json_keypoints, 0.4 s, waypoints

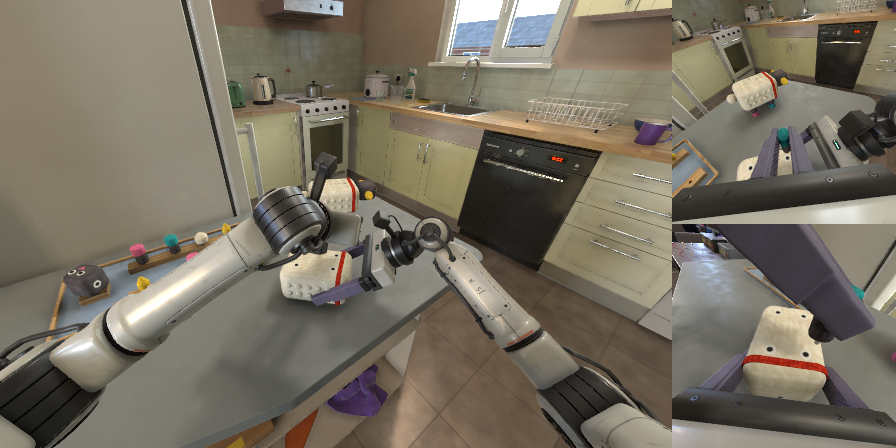R 585 -74 28, 28 77 -57, 94 -34 0, 102. L 605 -111 154, 74 -38 -56, -47 -88 -1, 17. Base. Camera 157 -17 452, 83 -16 -54, -19 -98 0
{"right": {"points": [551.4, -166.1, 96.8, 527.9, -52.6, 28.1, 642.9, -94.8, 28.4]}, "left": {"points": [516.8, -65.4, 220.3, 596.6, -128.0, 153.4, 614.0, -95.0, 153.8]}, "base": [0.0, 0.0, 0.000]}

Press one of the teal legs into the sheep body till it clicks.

{"right": {"points": [551.4, -166.0, 95.7, 532.7, -54.2, 27.0, 638.4, -92.9, 27.5]}, "left": {"points": [516.3, -68.1, 220.2, 599.7, -123.6, 153.4, 609.3, -105.7, 153.5]}, "base": [-0.2, 0.0, 0.000]}
